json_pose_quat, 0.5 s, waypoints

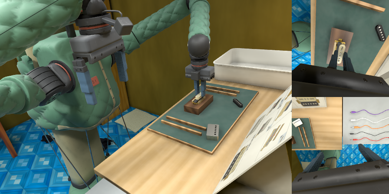R 560 -400 329, 0 0 -100, 0 -100 0, 110. L 628 92 79, 1 1 -100, 98 -22 0, 16. Camera 866 -745 515, -47 76 -45, 88 46 -13
{"right": {"position": [0.560, -0.400, 0.329], "rotation": [0.000, 1.000, -0.001, -0.001], "gripper": 0.110}, "left": {"position": [0.628, 0.092, 0.079], "rotation": [0.002, -0.781, -0.624, -0.005], "gripper": 0.016}}

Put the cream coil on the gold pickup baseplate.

{"right": {"position": [0.560, -0.401, 0.329]}, "left": {"position": [0.628, 0.091, 0.078], "rotation": [0.001, -0.782, -0.623, -0.004], "gripper": 0.000}}
